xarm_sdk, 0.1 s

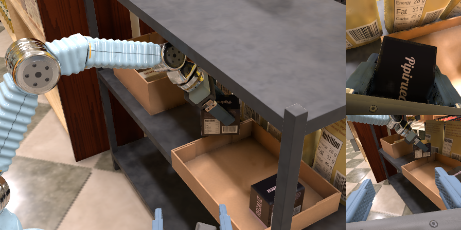R 383 -214 258, 46 88 -15, 89 -46 1, 94. L 699 147 131, 58 -31 -75, -47 -88 0, 74. Camera 147 -650 832, 36 72 -59, 88 -48 -5
right.set_servo_cartesian([382.8, -214.3, 258.3, 174.5, -81.6, 68.1])
right.set_gripper_position(850)
left.set_servo_cartesian([698.8, 147.5, 131.4, 179.8, -41.1, -27.8])
left.set_gripper_position(670)

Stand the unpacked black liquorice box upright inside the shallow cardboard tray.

right.set_servo_cartesian([382.7, -214.7, 258.3, 174.0, -81.6, 68.5])
left.set_servo_cartesian([692.7, 104.8, 131.8, 179.9, -41.0, -18.8])
left.set_gripper_position(615)
